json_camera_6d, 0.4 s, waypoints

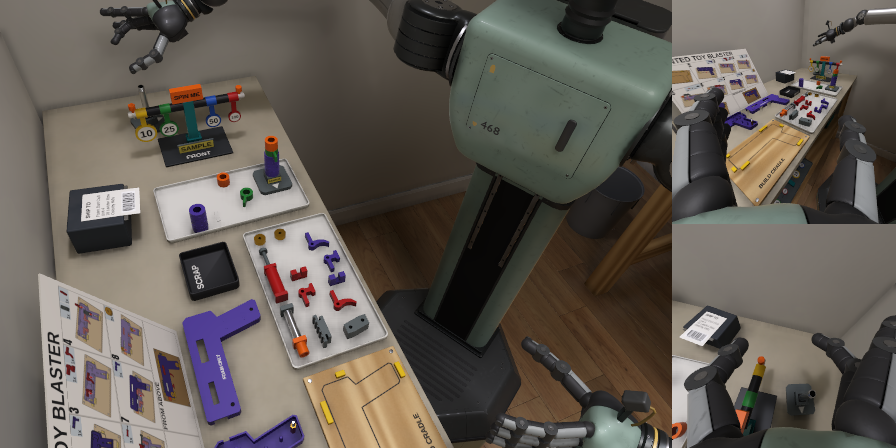R -454 -375 1109, -80 59 -2, -56 -75 34, 75, tips 0 -52 145, 23 102 129, 0 41 147, -23 103 129. L 248 221 695, -86 -38 34, 50 -56 66, 126, tips 0 76 145, 23 -74 147, 0 -74 147, -23 -74 147. Base. Camera 893, 7 -65 -75
{"right": {"position": [-0.454, -0.375, 1.109], "rotation": [-0.192, -0.285, -0.939, -0.563, -0.752, 0.343], "gripper": 0.075, "thumb": [0.000, -0.052, 0.145], "index": [0.023, 0.102, 0.129], "middle": [0.000, 0.041, 0.147], "ring": [-0.023, 0.103, 0.129]}, "left": {"position": [0.248, 0.221, 0.695], "rotation": [0.063, -0.742, -0.668, 0.501, -0.555, 0.664], "gripper": 0.126, "thumb": [0.000, 0.076, 0.145], "index": [0.023, -0.074, 0.147], "middle": [0.000, -0.074, 0.147], "ring": [-0.023, -0.074, 0.147]}, "base": [0.000, 0.000, 0.000]}

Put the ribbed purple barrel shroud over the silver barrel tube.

{"right": {"position": [-0.408, -0.317, 1.079], "rotation": [-0.208, -0.236, -0.949, -0.637, -0.704, 0.315], "gripper": 0.060, "thumb": [0.000, -0.043, 0.145], "index": [0.023, 0.103, 0.129], "middle": [0.000, 0.036, 0.146], "ring": [-0.023, 0.103, 0.129]}, "left": {"position": [0.248, 0.221, 0.695], "rotation": [0.064, -0.742, -0.667, 0.501, -0.555, 0.665], "gripper": 0.126, "thumb": [0.000, 0.076, 0.145], "index": [0.023, -0.074, 0.147], "middle": [0.000, -0.074, 0.147], "ring": [-0.023, -0.074, 0.147]}, "base": [0.000, 0.000, 0.000]}
